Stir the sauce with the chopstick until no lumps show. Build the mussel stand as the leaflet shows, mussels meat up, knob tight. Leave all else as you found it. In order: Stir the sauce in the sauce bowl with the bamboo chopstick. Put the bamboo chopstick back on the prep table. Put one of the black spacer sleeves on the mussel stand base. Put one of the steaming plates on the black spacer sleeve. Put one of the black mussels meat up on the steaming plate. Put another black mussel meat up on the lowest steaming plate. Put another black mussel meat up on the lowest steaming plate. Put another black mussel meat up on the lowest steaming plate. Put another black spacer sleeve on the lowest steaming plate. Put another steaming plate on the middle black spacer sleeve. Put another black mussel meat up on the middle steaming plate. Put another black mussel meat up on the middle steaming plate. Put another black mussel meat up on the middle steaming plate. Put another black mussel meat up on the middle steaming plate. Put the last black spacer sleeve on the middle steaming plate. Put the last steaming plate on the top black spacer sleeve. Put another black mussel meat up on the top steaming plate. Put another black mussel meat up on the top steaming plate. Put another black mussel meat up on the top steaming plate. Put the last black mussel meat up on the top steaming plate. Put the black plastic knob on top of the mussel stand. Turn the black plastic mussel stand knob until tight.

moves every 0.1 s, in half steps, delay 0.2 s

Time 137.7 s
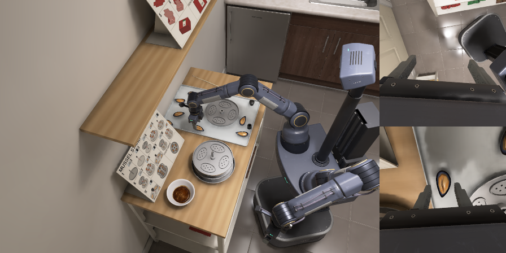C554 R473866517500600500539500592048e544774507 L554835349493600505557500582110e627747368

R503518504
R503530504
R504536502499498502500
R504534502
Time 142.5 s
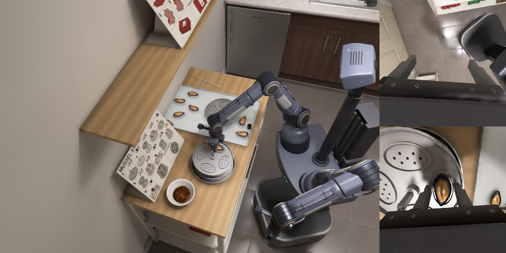C554 R500855469499600500535500594048e564755491 L554835348493600505557500582110e627747368

hold
R501500503
hold
hold
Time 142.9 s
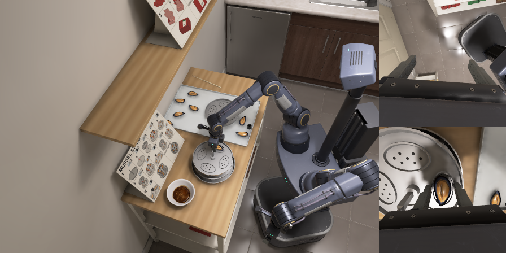C554 R500855469499600500535500594048e564755491 L554835348493600505557500582110e627747368

hold
R504488502
R504476504
R512464517
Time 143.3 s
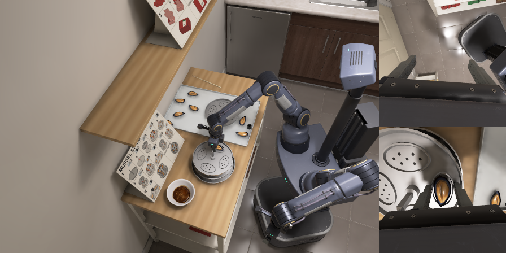C554 R500854469499600500535500594048e564755491 L554835348493600505557500582110e627747368

R524458532500498500500
R546472550500494500500
R566494560500492500503
R575514560498492499500
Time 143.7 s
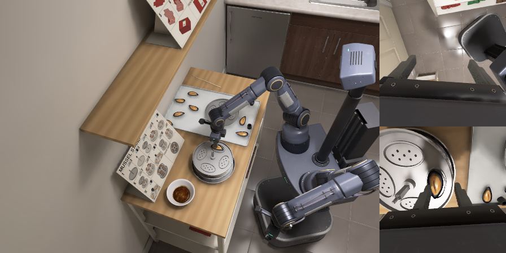C554 R505847476499600500533500594048e571751497 L554835348493600505557500582110e627747368

R577526556500492500500
R577532552501492498500
R576536549501492498500
R574538548500494500500
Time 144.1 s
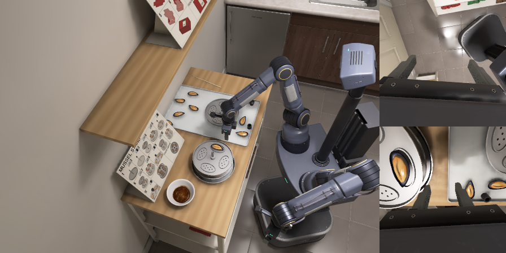C554 R521852488500600500527500596051e582747507 L554835348493600505557500582110e627747368

R574538548500492500500
R566538542500494500503
R556538535500496500500
R538530523
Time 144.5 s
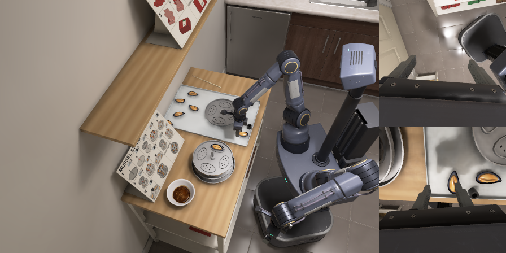C554 R537861498500600500522501598051e590746515 L554835349493600505557500582110e627747368

R522520513501498498500
R509510504
hold
hold
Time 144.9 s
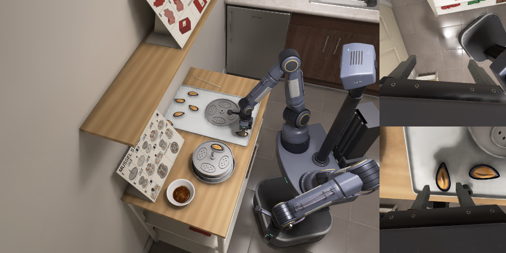C554 R542865501500600500521500598054e590746516 L554835348493600505557500582110e627747368

hold
R502498501
hold
hold
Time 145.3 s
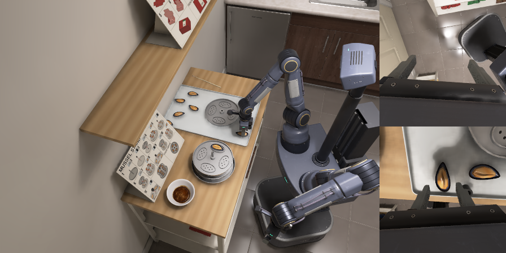C554 R542866501500600500521500598054e590746515 L554835348493600505557500582110e627747368

R502508501
R504518502
R504530502500502500500
R504538502
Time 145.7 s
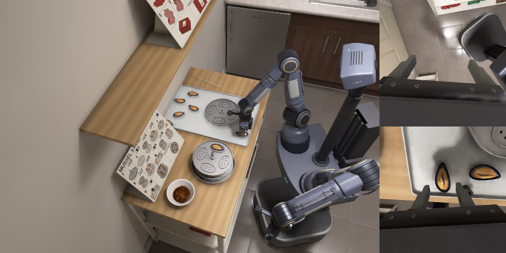C554 R542868501500600500521500598054e588747514 L554835348493600505557500582110e627747368

R502532501
R503522499
R503512499
hold
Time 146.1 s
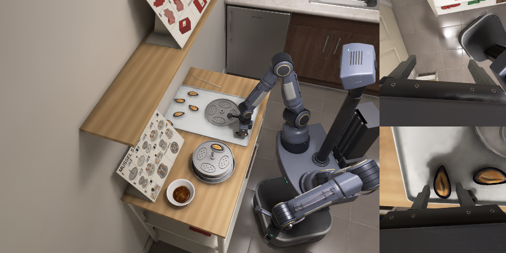C554 R542875501500600500522500598054e580748511 L553835348493600505557500582110e627747368

hold
R502498501499500502479
hold
hold
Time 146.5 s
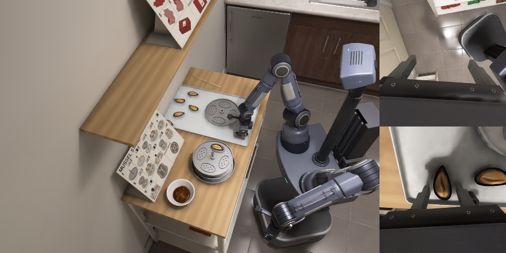C554 R542875501500600500522500598054e580748511 L554835348493600505557500582110e627747368

hold
hold
hold
R502498501
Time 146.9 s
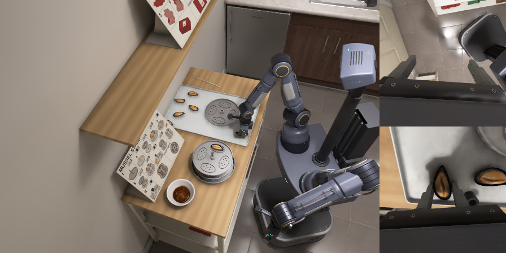C554 R542875501500600500522500598036e580748511 L554835348493600505557500582110e627747368

R502492501
R502484501
R502474501
R502468501
